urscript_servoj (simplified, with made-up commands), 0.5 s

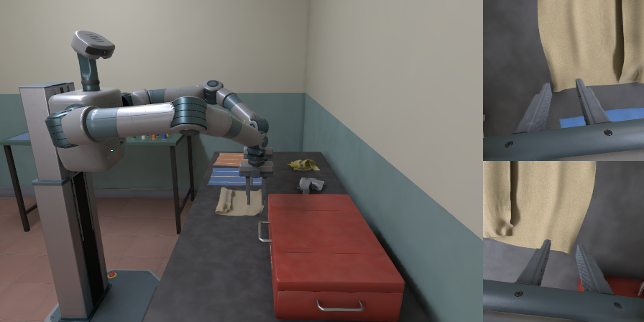R joints 100 14 -121 77 -70 63 -35, 691 -63 54, -1 5 -100, 100 0 -1, 46. L joints 99 22 -119 78 -73 65 -41, 701 143 52, -1 -5 -100, -100 0 1, 44. Torso joints 657. Base. Camera 685 -1274 625, -4 95 -31, 100 4 -1
right: servoj([1.7459, 0.2436, -2.1176, 1.3364, -1.2248, 1.0911, -0.6086])
right: rq_move(164)
left: servoj([1.7247, 0.3924, -2.0822, 1.3610, -1.2786, 1.1306, -0.7072])
left: rq_move(167)
set_torso([0.657])
set_base([0.000, 0.000, 0.0000])

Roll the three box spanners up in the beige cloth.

right: servoj([1.6801, 0.2175, -2.1339, 1.2694, -1.2531, 1.0735, -0.6307])
left: servoj([1.6578, 0.3586, -2.0931, 1.2865, -1.3034, 1.1097, -0.7318])
set_base([0.000, 0.000, -0.0002])
